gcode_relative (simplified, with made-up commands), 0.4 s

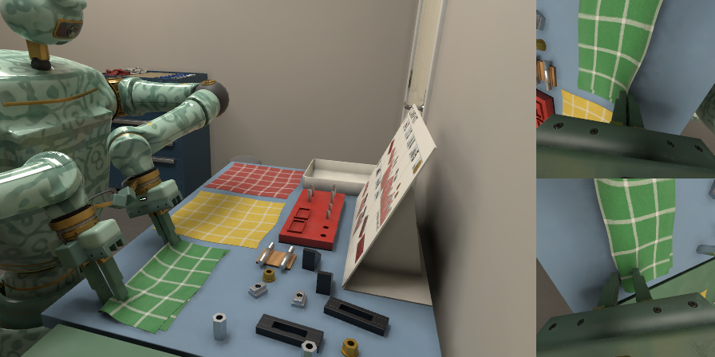R 452 -239 22, 37 0 -93, 93 1 37, 24. L 454 -53 23, 37 0 -93, -93 0 -37, 2. Base. Camera 844 -659 430, -26 90 -36, 96 29 2

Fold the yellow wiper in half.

T1 G91 G1 X-1.4 Y0.5 Z11.0 A0.1 B1.4 C-0.1 S31.6
T2 G91 G1 X-1.3 Y0.0 Z11.0 A-0.2 B1.4 C0.2 S31.0
